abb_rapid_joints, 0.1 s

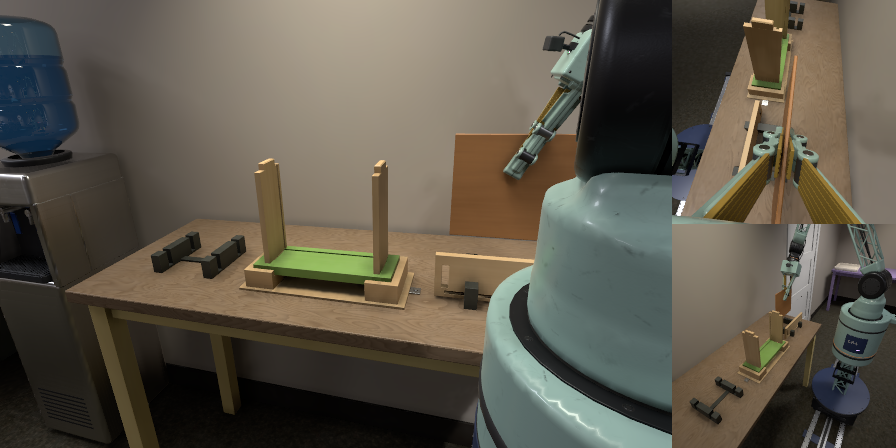R joints 103 28 132 50 38 -148, 75 -536 252, 48 0 -88, 0 -100 0, 4. Torso joints 157. Camera 168 299 431, 30 -89 -34, -95 -30 -5
MoveAbsJ [102.5,28.2,132.1,50.4,37.9,-147.9], vmax, fine, tool0;
g_MoveTo 3.8;
Set_torso [156.5];

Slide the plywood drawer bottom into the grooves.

MoveAbsJ [102.2,27.8,132.0,50.2,38.2,-147.1], vmax, fine, tool0;
g_MoveTo 0.1;
